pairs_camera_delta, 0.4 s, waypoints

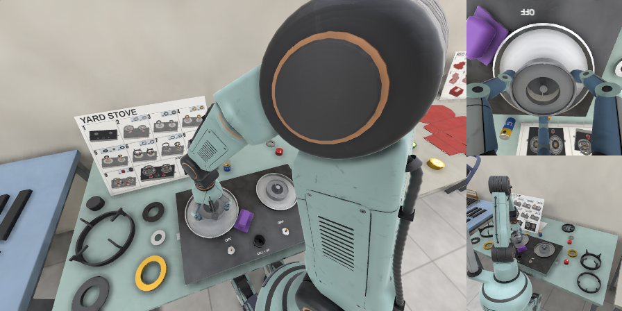R -82 178 620, 0 65 76, -98 -14 11, 95, tips 0 -58 147, 49 26 147, -47 25 147. Base. Head -28 49. Camera 684, 0 -65 -76

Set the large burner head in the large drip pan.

position x=-1 y=+5 z=+8 grip=-15 thumb thumb_x=+0 thumb_y=+20 thumb_z=-1 index index_x=-26 index_y=-17 index_z=-5 middle middle_x=+24 middle_y=-16 middle_z=-4 | base forward=+0 left=+0 turn_left=+0.0
